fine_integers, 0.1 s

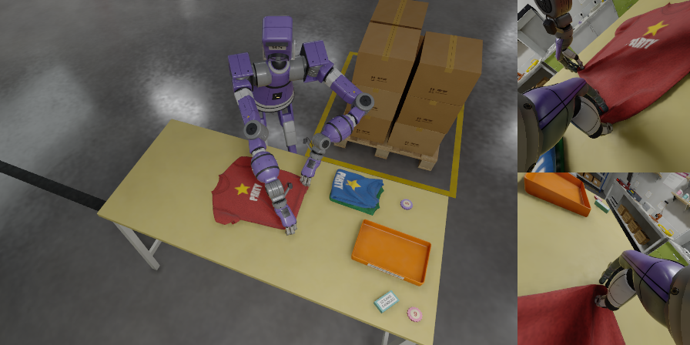R 742 -114 28, 0 0 -100, 95 30 0, 25, tips 15 27 124, 21 67 125, 4 67 125, -13 68 122. L 504 39 28, 0 0 -100, -74 68 0, 25, tips 15 -27 124, 21 -67 125, 4 -67 125, -13 -67 122. Base. Camera 1437 -327 1432, -59 8 -80, 20 98 -5
74200,-11400,2810,18583,25313,-57,2486,1481,2707,12424,2126,6700,12514,401,6685,12521,-1251,6757,12187,50431,3943,2830,-12617,28744,52,2493,1478,-2716,12413,2116,-6701,12536,380,-6715,12509,-1257,-6713,12153,0,0,0

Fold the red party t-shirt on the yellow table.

74290,-11366,2824,18587,25311,-45,3333,1481,2107,12424,2126,7201,12514,401,7285,12522,-1251,7257,12187,50363,4156,2830,-12617,28744,55,3339,1478,-2116,12413,2116,-7201,12536,380,-7215,12509,-1257,-7313,12153,-18,0,0
